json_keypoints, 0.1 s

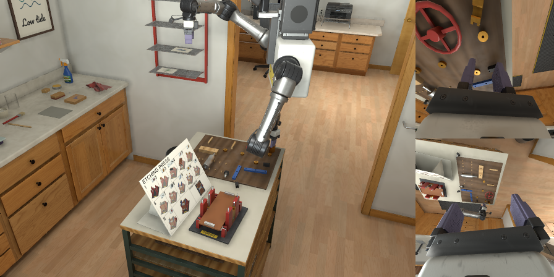R 544 -86 699, 0 0 -100, 0 -100 0, 94. L 60 25 118, 0 -1 -100, -73 69 -1, 36. Base. Camera 345 1841 1195, 4 -86 -50, -100 -5 1
{"right": {"points": [544.3, -86.5, 819.1, 544.2, -29.5, 699.1, 544.3, -143.5, 699.1]}, "left": {"points": [59.8, 25.8, 238.4, 40.1, 43.9, 118.2, 80.7, 5.5, 118.7]}, "base": [0.0, 0.0, 0.000]}

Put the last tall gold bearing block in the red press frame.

{"right": {"points": [544.2, -86.6, 819.2, 544.2, -29.6, 699.3, 544.2, -143.6, 699.2]}, "left": {"points": [40.4, -24.0, 230.9, 21.2, -5.3, 110.6, 60.6, -44.9, 111.2]}, "base": [0.1, 0.1, 0.000]}
